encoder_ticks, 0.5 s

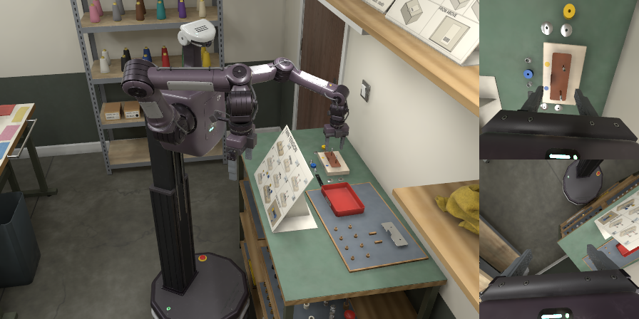R joints -1 146 17 104 -84 58 117, 395 -346 497, 0 0 -100, 0 100 0, 110. L joints 88 58 -109 59 -72 9 34, 524 499 112, 0 0 -100, 86 50 0, 62. Torso joints 842. Base. Camera 830 -1355 1238, -33 77 -55, 92 39 -1
2039,3713,2239,3228,1092,2703,3374,110,3053,2703,810,2724,1234,2156,2433,62,842,0,0,2048

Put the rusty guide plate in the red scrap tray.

2039,3713,2240,3229,1092,2703,3375,110,3047,2707,808,2719,1240,2158,2425,62,842,0,0,2048
